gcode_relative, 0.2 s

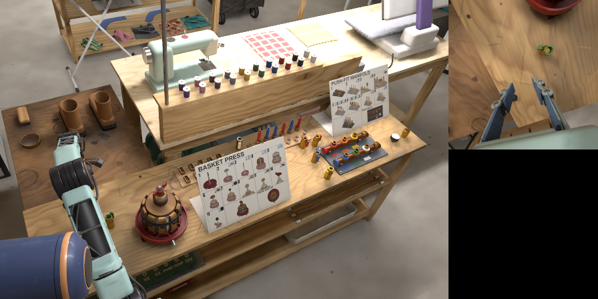R 638 76 141, -1 -1 -100, -100 -5 1, 47. Base. Camera -363 -43 1378, 63 -28 -72, -33 -94 8

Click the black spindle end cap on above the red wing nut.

G91 G1 X23.6 Y41.5 Z-30.4 A0.0 B-0.1 C2.0 S47.2
